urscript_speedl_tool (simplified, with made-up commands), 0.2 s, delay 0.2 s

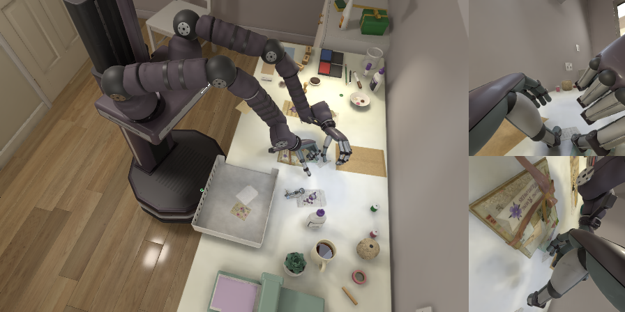R 343 1103 684, 55 67 -51, 48 24 84, 65, tips 15 -13 139, 16 99 141, 7 35 80, -9 32 70, -22 31 63. L 429 1097 703, -10 61 -79, -55 62 55, 55, tips 15 -5 137, 21 -75 141, 4 -75 141, -12 -75 136, -28 -77 121. Camera 1131, 0 83 55, 100 0 0

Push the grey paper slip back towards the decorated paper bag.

right: speedl(in_tool([0.024, -0.003, 0.043, 0.00, 0.00, 0.00]), a=5)
right: rq_move(107)
right: set_thumb([0.000, 0.000, 0.000])
right: set_index([0.000, 0.000, 0.000])
right: set_middle([0.000, 0.000, 0.000])
right: set_ring([0.000, 0.000, 0.000])
right: set_little([0.000, 0.000, 0.000])
left: speedl(in_tool([0.000, 0.000, 0.000, 0.00, 0.00, 0.00]), a=5)
left: rq_move(121)
left: set_thumb([0.000, 0.000, 0.000])
left: set_index([0.000, 0.000, 0.000])
left: set_middle([0.000, 0.000, 0.000])
left: set_ring([0.000, 0.000, 0.000])
left: set_little([0.000, 0.000, 0.000])
